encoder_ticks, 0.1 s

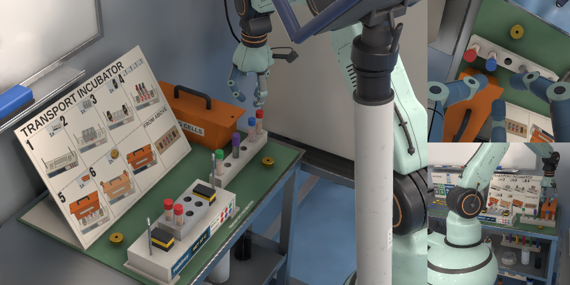R joints 22 27 88 4 57 -119, 488 -196 962, -1 0 -100, -10 99 0, 29, tips 0 -23 146, 20 11 146, -20 11 147. Torso joints 243. Base. Camera -389 910 1884, 54 -59 -60, -74 -67 0
2293,2352,3045,2090,2701,691,29,0,-23,146,20,11,146,-20,11,147,243,0,0,2048

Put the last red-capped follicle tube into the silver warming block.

2330,2399,2993,2100,2702,695,30,0,-23,146,20,11,146,-20,11,147,243,0,0,2048
